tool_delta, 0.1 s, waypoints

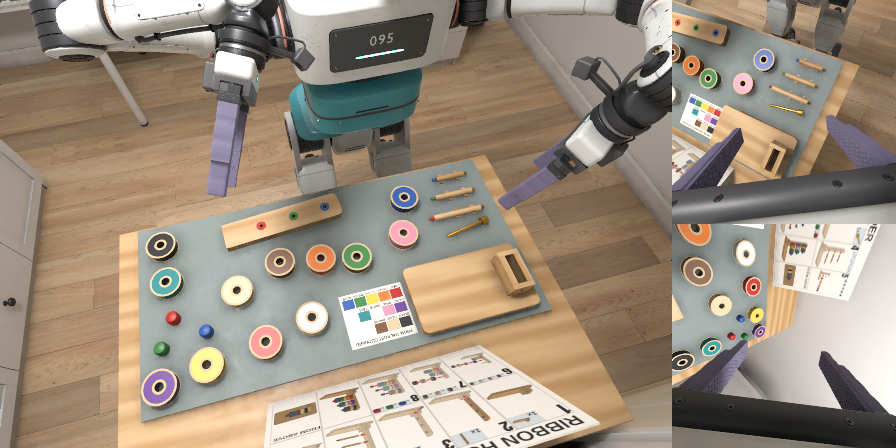R -166 470 328, -20 61 -77, 15 -76 -64, 110. L 340 585 411, -29 95 9, 68 14 72, 128. Base. Camera 799, -1 88 48, 100 1 0

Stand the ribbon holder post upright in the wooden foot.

R525418527529499483485 L432489499527527436500 B500500500
